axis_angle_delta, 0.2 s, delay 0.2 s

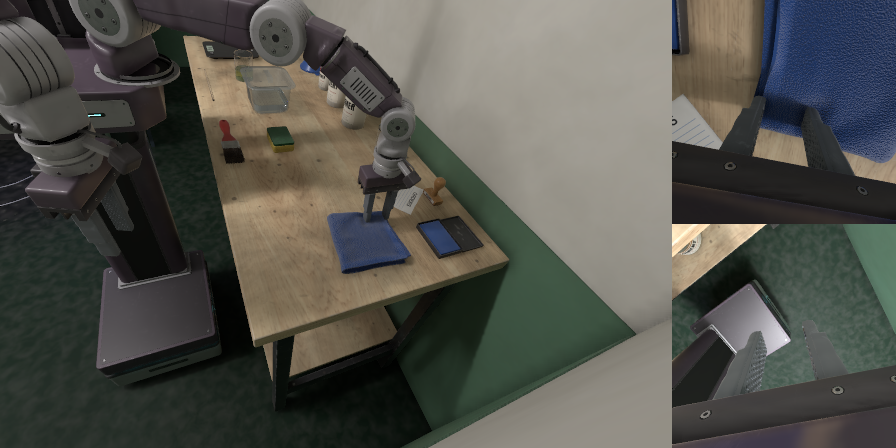R 381 125 153, 0 0 -100, 93 -36 0, 40. L 342 650 29, 4 7 -100, -11 -99 -8, 40. Camera 781 271 574, -58 36 -73, 37 92 15

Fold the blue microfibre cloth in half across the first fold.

right position: 0.0 0.1 0.0
left position: -0.6 1.2 3.7; rotation: 0.23 -0.30 0.93 10.1; gripper: 5.1
